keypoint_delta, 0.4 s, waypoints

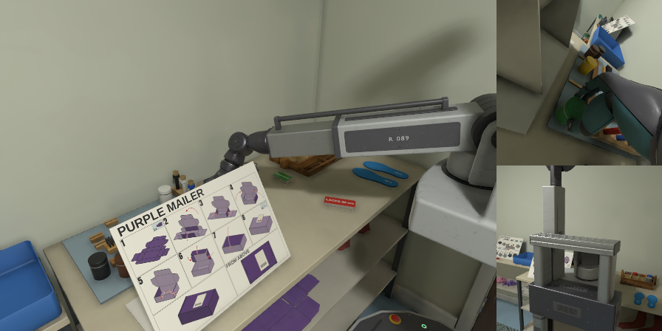R -109 605 848, 1 100 -1, -82 1 -58, 42, tips 15 19 123, 24 75 123, 6 75 123, -9 32 78, -18 32 70. Base. Camera 675, -1 46 89, 100 2 0

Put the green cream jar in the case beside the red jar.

R500496501487501490512501508t501511497i499492499m500493498r500499496l502499496 B500500500
